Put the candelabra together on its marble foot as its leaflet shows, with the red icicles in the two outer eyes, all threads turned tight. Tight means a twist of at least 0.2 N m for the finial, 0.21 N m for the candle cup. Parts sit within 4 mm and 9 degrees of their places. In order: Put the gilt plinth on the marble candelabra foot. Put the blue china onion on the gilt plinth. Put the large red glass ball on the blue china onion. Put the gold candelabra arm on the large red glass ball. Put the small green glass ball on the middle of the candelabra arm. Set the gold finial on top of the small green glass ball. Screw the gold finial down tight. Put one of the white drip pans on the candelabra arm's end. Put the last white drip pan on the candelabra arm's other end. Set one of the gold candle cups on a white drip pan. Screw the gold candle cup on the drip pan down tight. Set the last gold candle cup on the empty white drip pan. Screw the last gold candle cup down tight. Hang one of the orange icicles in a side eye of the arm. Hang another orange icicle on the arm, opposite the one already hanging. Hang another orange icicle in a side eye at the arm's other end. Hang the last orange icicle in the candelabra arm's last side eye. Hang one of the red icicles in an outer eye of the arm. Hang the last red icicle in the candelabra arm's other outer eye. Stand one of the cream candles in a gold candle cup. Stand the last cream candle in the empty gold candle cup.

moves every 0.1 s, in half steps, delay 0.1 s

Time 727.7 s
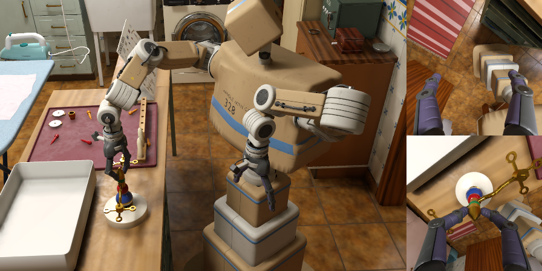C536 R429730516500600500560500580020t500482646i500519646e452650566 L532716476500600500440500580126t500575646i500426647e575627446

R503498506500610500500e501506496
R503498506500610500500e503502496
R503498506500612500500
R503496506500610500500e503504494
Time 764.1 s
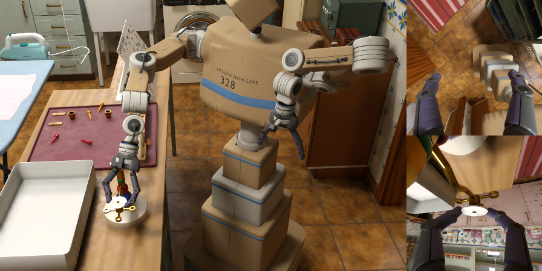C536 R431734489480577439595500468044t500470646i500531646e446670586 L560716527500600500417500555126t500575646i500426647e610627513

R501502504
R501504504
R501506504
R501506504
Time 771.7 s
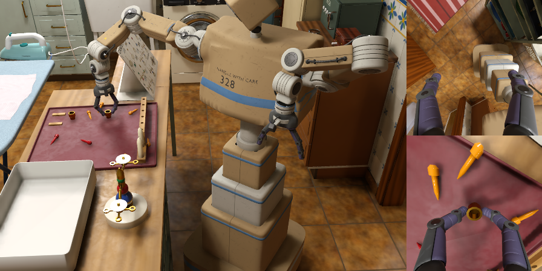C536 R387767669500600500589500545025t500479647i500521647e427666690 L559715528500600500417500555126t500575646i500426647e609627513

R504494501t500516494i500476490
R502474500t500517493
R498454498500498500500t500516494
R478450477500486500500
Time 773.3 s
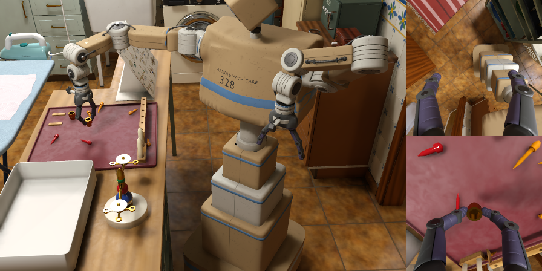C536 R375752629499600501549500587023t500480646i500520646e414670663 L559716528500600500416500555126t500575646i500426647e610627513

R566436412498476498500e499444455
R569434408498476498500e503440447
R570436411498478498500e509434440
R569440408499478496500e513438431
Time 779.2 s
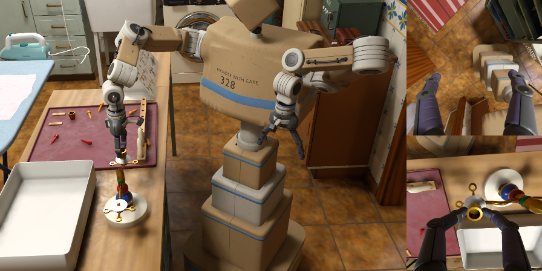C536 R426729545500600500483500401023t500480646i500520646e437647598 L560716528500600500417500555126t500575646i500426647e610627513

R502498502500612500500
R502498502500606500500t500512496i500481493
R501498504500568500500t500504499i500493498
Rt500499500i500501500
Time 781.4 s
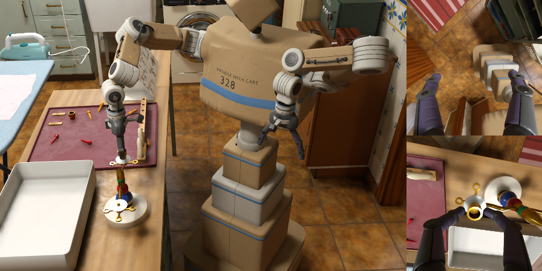C536 R426729545500600500535500406035t500474646i500525646e439644598 L559715528500600500417500555126t500575646i500426647e610627513

R500498502500388500500e503506495
R502496502500384500500
R502498502500386500500e501508494
R502498502500388500500
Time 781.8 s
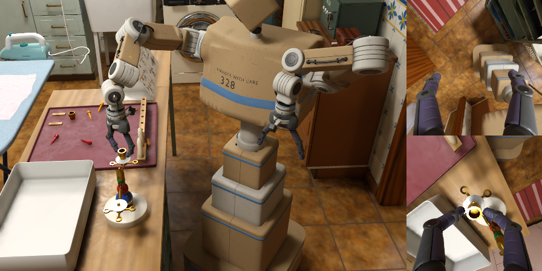C536 R426729545500600500592500462035t500474646i500525646e439644598 L559716528500600500417500555126t500575646i500426647e610627513

R501498504500388500500e503504495
R501498504500386500500e503504495
R502498502500386500500e504506493
R502498502500388500500e504506493
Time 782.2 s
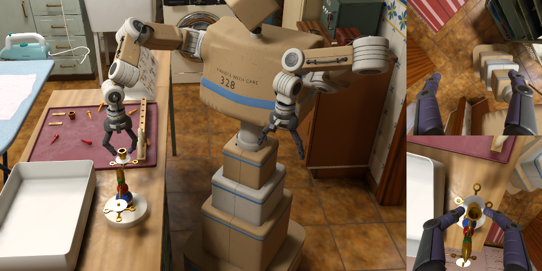C536 R426729545500600500595500531035t500474646i500525646e439644598 L559716528500600500417500555126t500575646i500426647e610627513

R502498502500388500500e501508496
R501498504500388500500
R501498504500386500500e503502497
R502496502500386500500e501508496
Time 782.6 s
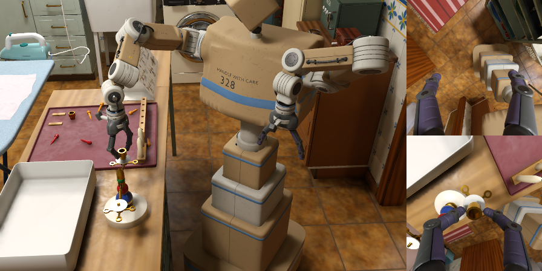C536 R426729545500600501534499594035t500474646i500525646e439644598 L559716528500600500417500555126t500575646i500426647e610627513

R502496502498386500500
R501498504500386500500e503502497
R501498504500388500500
R502498502500386500500e501508494
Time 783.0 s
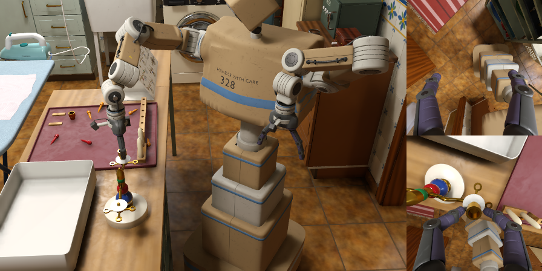C536 R426729545500600500454500589035t500474646i500525646e439644598 L559716528500600500417500555126t500575646i500426647e610627513

R502496502500388500500t500505500i500495500
R501498504500388500500e503504497
R502498502500394500500t500505500
R502498502500432500500t500505500i500495500
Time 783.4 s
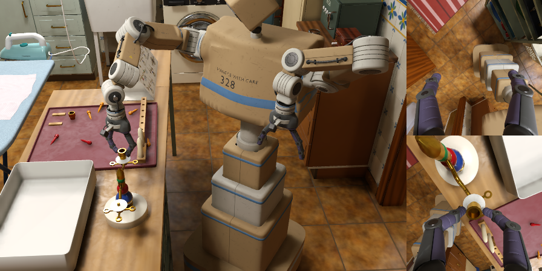C536 R426729545500600500407500537029t500477646i500522647e439644598 L559716528500600500417500555126t500575646i500426647e609627513

Rt500503499i500496499
R501498504500510500500t500506498i500490497
R501498504500532500500t500510496i500484494
R501498504498566500500t500511496i500484494
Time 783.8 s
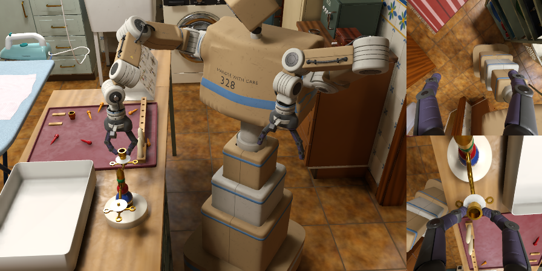C536 R426729545500600500401500511026t500479646i500521647e440643598 L559716528500600500417500555126t500575646i500426647e610627513

R501498504498594500500t500512496i500483494
R501496504500610500500
R502496502500614500500
R502498502500614500500e503514488
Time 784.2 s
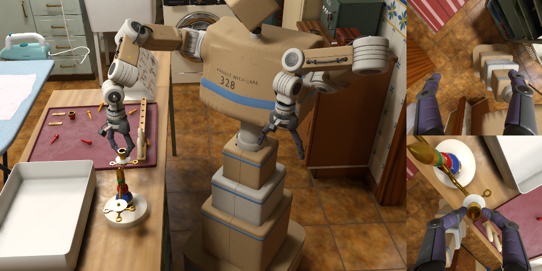C536 R426729545500600500430500572024t500479646i500520646e437647598 L559716528500600500417500555126t500575646i500426647e610627513

R501498504500616500500e504506493
R501496504500614500500e506502493
R501496504500614500500e505500495
R501498504500612500500
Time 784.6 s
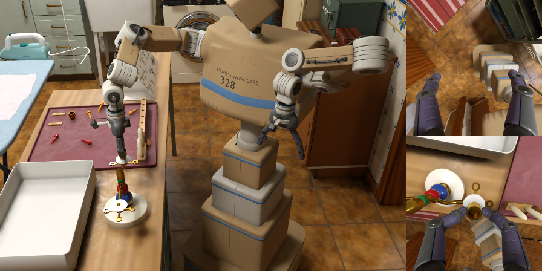C536 R426729545500600500496500600024t500479646i500520646e437648598 L560716528500600500417500555126t500575646i500426647e610627513

R501498504500612500500e506502493
R501496504500612500500
R501496504500614500500e506500493
R501498504500614500500
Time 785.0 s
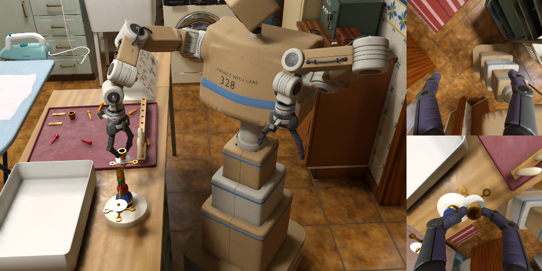C536 R426729545500600500569500572024t500479646i500520646e437648598 L560716528500600500417500555126t500575646i500426647e610627513

R501496504500614500500e506500493
R501498504500614500500e508498493
R501498504500612500500
R501496504500612500500e503504495
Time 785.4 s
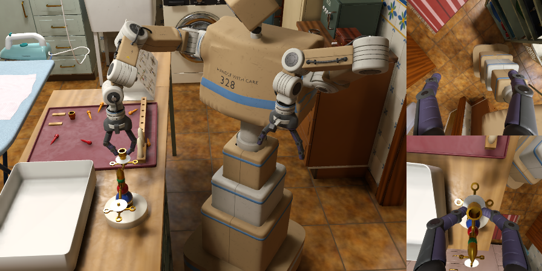C536 R426729545500600500599500489024t500480646i500520646e437648598 L560716528500600500417500555126t500575646i500426647e610627513

R501498504500614500500e505500495
R501498504500614500500
R501496504500614500500e503506495
R501498504500616500500e505500495
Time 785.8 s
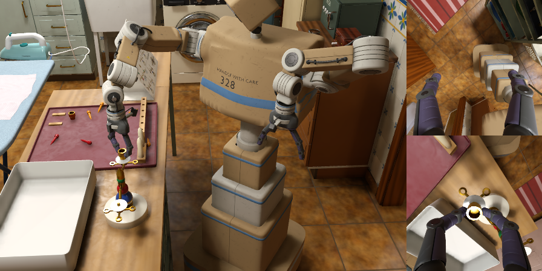C536 R426729545500600500568500427024t500480646i500520646e437648598 L560716528500600500417500555126t500575646i500426647e610627513

R503498505500614500500e505498495
R503496505500614500500e505500495
R501498504500614500500
R501498504500614500500e503504495
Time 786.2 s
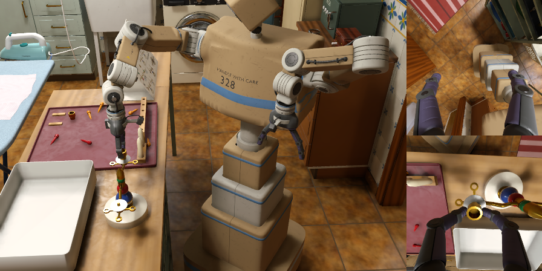C536 R426729545500600500483500401024t500480646i500520646e437648598 L559716527500600500417500555126t500575646i500426647e610627513

R501498504500614500500
R502496502500612500500
R501498504500606500500t500508497i500487496e501512494
R501498504500570500500t500503499i500496499
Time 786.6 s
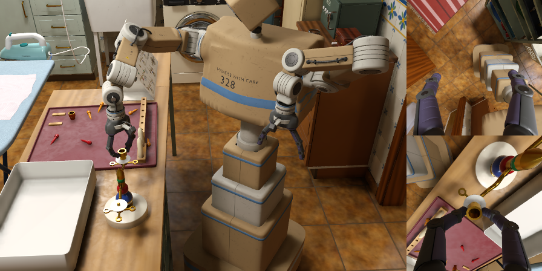C536 R426729545500600500423500436024t500480646i500520646e437649597 L560716528500600500417500555126t500575646i500426647e609627513

Rt500499500i500501500
Rt500497500i500503500
Rt500496500i500505500
hold
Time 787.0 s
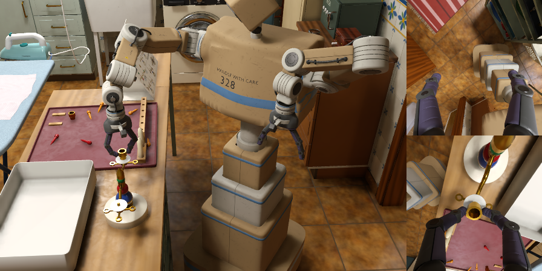C536 R426729545500600500407500463028t500478646i500522647e437650597 L560716528500600500417500555126t500575646i500426647e610627513

Rt500497500i500502500
Ri500501500
hold
hold
R502496502500458500500
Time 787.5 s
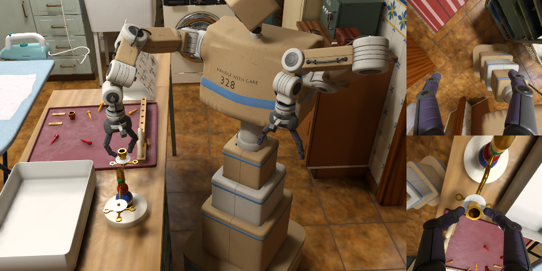C536 R426730545500600500407500463035t500474646i500526647e437650597 L559716528500600500417500555126t500575646i500426647e610627513

R502496502498414500500
R503498503498394500500
R503498505500394500500
R502498502500392500500e515480497
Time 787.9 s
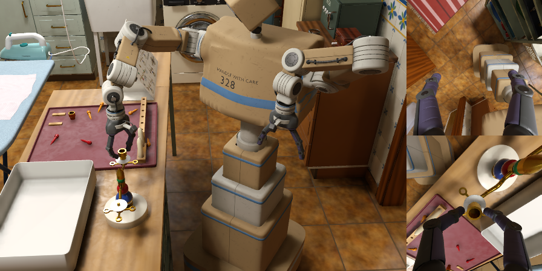C536 R426730545500600500443500418035t500474646i500526647e437648598 L559716528500600500417500555126t500575646i500426647e610627513

R502496502500392500500e511488496
R502496502500392500500
R501498504500394500500e503502497
R501498504500392500500
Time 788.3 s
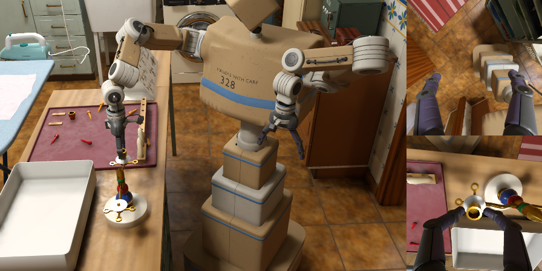C536 R426729545500600500526500403035t500474646i500526647e439644598 L559716527500600500417500555126t500575646i500426647e609627513

R502498502498390500500e498508498
R502498502498392500500
R501498504500392500500e503506495
R502496502500394500500e506506491
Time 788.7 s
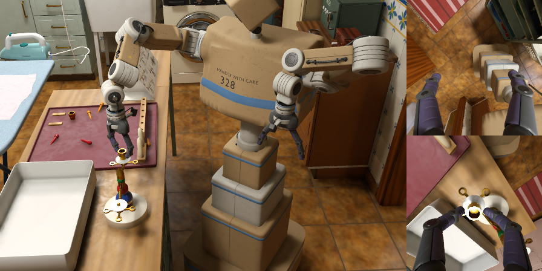C536 R426730545500600500582500442035t500474646i500526647e439645598 L559716528500600500417500555126t500575646i500426647e610627513

R502498502500392500500e504506493
R502498502500392500500e504506493
R501498504500392500500
R501498504500392500500e503504495
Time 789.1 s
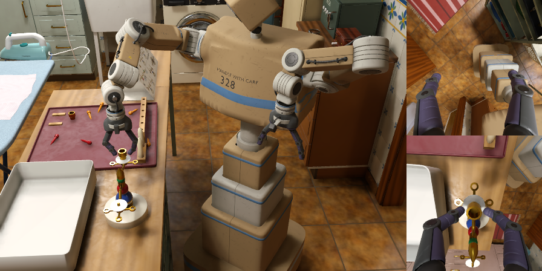C536 R426729545501600500599499516035t500474646i500526647e439645598 L559715527500600500417500555126t500575646i500426647e610627513

R502498502500392502500e501508496
R502498502500394500500
R501498504500392500500e503502497
R502496502498392500500
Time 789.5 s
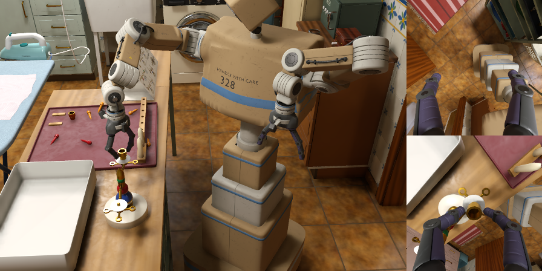C536 R426729545500600501551500586035t500474646i500526647e439644598 L559716527500600500417500555126t500575646i500426647e610627513

R502498502498392500500e501506496
R502498502500390500500e504508493
R501498504500392500500e501508494
R501496504500394500500
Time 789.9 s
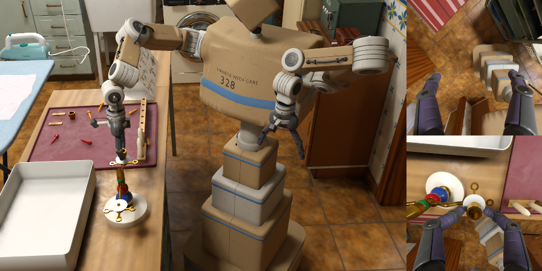C536 R426729545500600500485500599035t500474646i500526647e439645598 L559715528500600500417500555126t500575646i500426647e610627513

R501498504500392500500e503502497
R502496502498392500500
R502498502500392500500t500505500i500495500e501508496
R502498502500394500500
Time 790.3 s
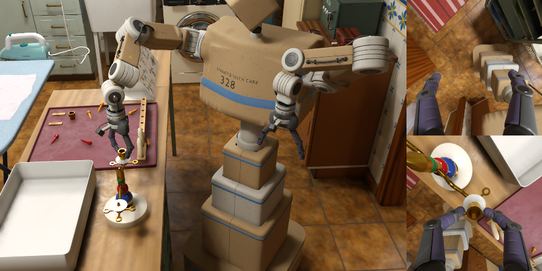C536 R426729545500600500420500560035t500474646i500526647e439644598 L559716528500600500417500555126t500575646i500426647e609627513

R502498502500400500500t500505500i500495500
R501496504500436500500t500505500i500495500
Rt500503499i500496499
R501498504500510500500t500507497i500490496
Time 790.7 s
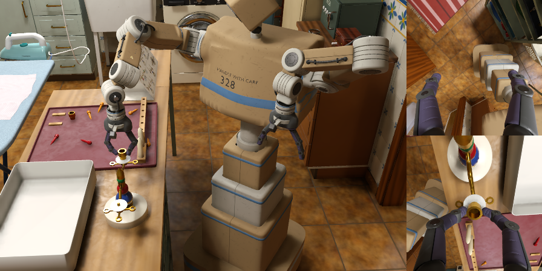C536 R426729545500600500400500507026t500479647i500522647e440643598 L560716528500600500417500555126t500575646i500426647e610627513

R502498502500532500500t500510496i500484494
R502498502498564500500t500511496i500483494
R502498502498594500500
R502496502500612500500
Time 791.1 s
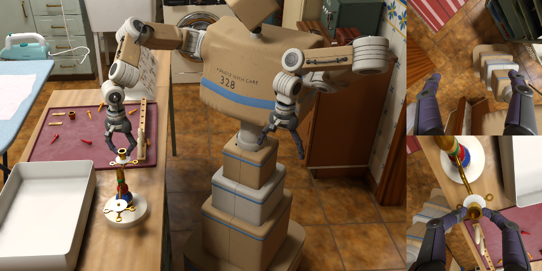C536 R426730545500600500412500547024t500480646i500520646e438645598 L559716528500600500417500555126t500575646i500426647e610627513

R502496502502614500500
R502498502500614500500
R501498504500616500500e501508496
R501496504500612500500
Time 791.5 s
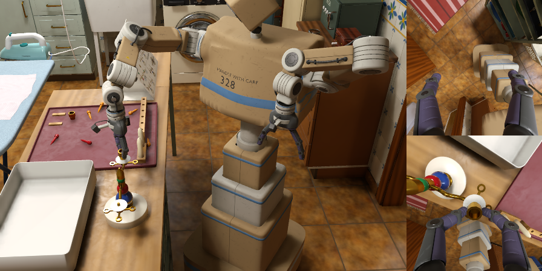C536 R426730545500600500465500594024t500480646i500520646e437648598 L559716527500600500417500555126t500575646i500426647e610627513

R502496502502612502500e508502493
R502498502500612500500e508498491
R501498504500614500500
R501496504500614500500e505500495
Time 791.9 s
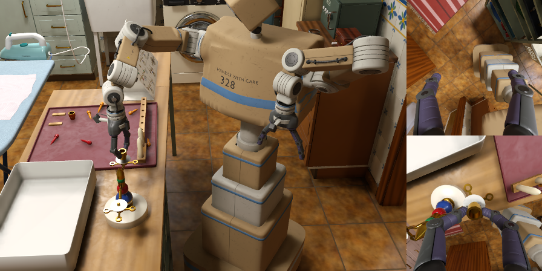C536 R426730545500600500543500590024t500480646i500520646e438648598 L559715528500600500417500555126t500575646i500426647e610627513

R501498504500614500500
R503496505500614500500e505498495
R501496504500612500500
R503498505500614500500e506502493
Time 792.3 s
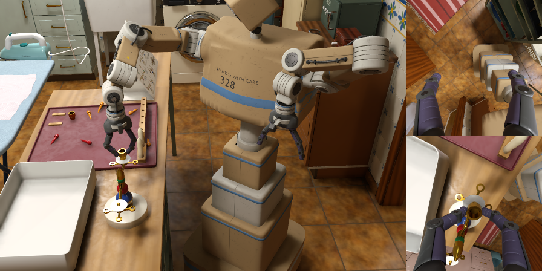C536 R426730545500600500595500530024t500480646i500520646e437648598 L559716527500600500417500555126t500575646i500426647e610627513

R503498505500612500500e503504495
R503496505500616500500e506502493
R502498502500614500500e506504493
R502498502500614500500e506502493
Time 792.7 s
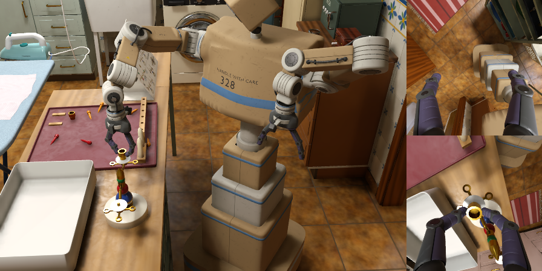C536 R426730545500600500581500442024t500480646i500520646e437648598 L559716528500600500417500555126t500575646i500426647e610627513

R503496505500612500500e503502495
R503498505500614500500e503504495
R502498502500614500500e503506497
R502496502500612500500e505502495
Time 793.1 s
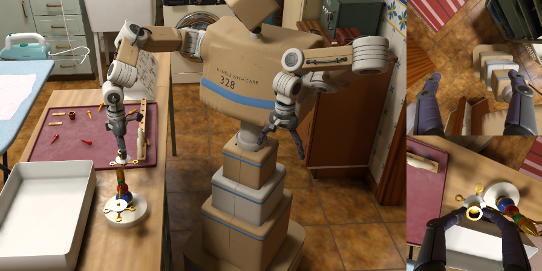C536 R426730545500600500514500401024t500479646i500520646e437648598 L559716528500600500417500555126t500575646i500426647e610627513

R503498503500614500500e505500495
R503498503500614500500
R502496502500614500500e501510496
R501498504500614500500e501508496
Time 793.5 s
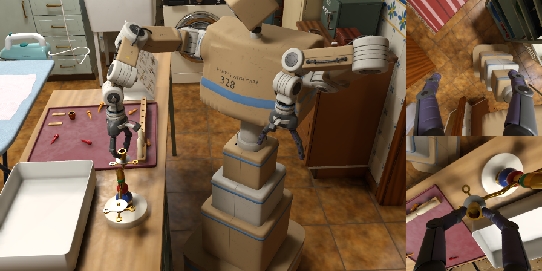C536 R426730545500600500446500416024t500480646i500520646e437648597 L559716528500600500417500555126t500575646i500426647e610627513

R503496503500606500500t500508497i500488496
R503496503500570500500t500503499i500496499
R502498502t500499500i500501500
Rt500497500i500503500
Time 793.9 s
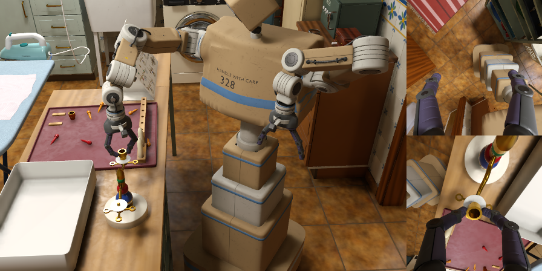C536 R426730545500600500408500462026t500479646i500521647e437650597 L559716528500600500417500555126t500575646i500426647e610627513

Rt500496500i500504500
hold
hold
Rt500499500i500502500
Ri500501500
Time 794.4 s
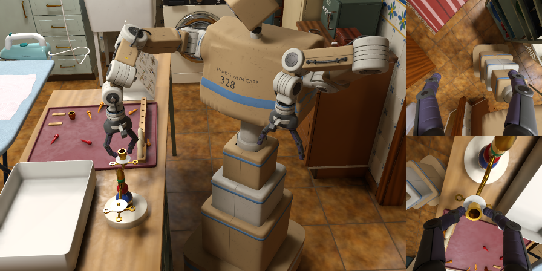C536 R426730545500600500408500462034t500474646i500525647e437650597 L559716528500600500417500555126t500575646i500426647e610627513

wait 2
R501496504500454500500
R501496504500408500500
R503498505498388500500e508482500
R503498505498386500500
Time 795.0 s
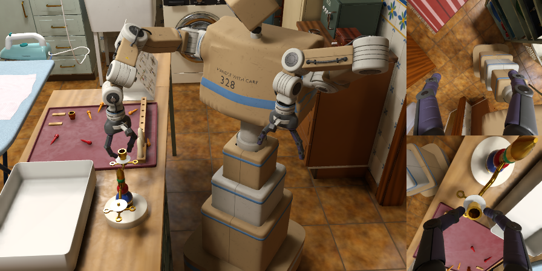C536 R426730545500600500431501428034t500474646i500525647e437648598 L559716528500600500417500555126t500575646i500426647e610627513

R501498504500384500500
R502496502500386500500
R502496502500384500500e505500497
R501498504500384500500
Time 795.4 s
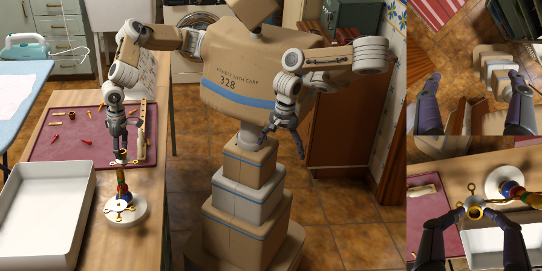C536 R426730545500600500507500400035t500474646i500525647e439645598 L559716528500600500417500555126t500575646i500426647e610627513

R501498504500384500500e501506496
R502498502500386500500
R502498502500384500500e503506495
R502498502500382500500
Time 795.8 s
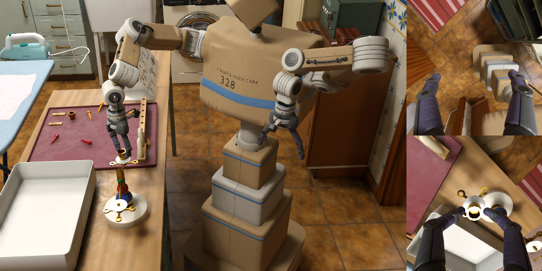C536 R426730545500600500571500429035t500474646i500525647e439645598 L559715528500600500417500555126t500575646i500426647e609627513

R501498504500384500500e501506496
R502496502500386500500e501508496
R502498502500384500500
R502498502500386500500e503504497
